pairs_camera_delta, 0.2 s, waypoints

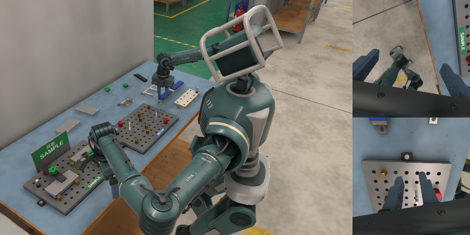R -73 -117 1529, -5 80 60, 96 20 -19, 28. L -222 215 944, -4 80 60, -46 -55 70, 110. Base. Camera 941, 5 -80 -60

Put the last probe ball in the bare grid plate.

R: position x=+36 y=-20 z=+31 rotation rx=+0.0 ry=+0.2 rz=-0.3 | L: position x=+0 y=+0 z=+0 rotation rx=+0.0 ry=+0.1 rz=+0.0 | base forward=+0 left=+0 turn_left=+0.0
